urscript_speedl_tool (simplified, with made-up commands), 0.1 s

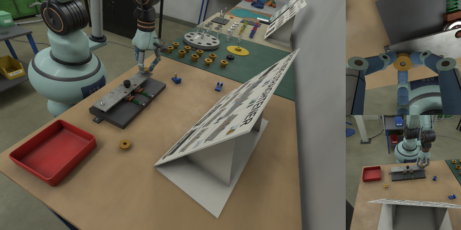R -68 357 634, -1 100 0, -95 -1 -31, 24, tips 0 -20 146, 16 11 146, -18 9 147. Base. Camera 423, 8 68 73, 99 -12 0

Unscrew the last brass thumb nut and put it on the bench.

speedl(in_tool([0.000, 0.000, 0.000, 0.00, -0.03, -2.07]), a=5)
rq_move(239)
set_thumb([0.000, 0.020, -0.010])
set_index([-0.015, -0.014, -0.010])
set_middle([0.015, -0.010, -0.015])
set_base([0.000, 0.000, 0.00])
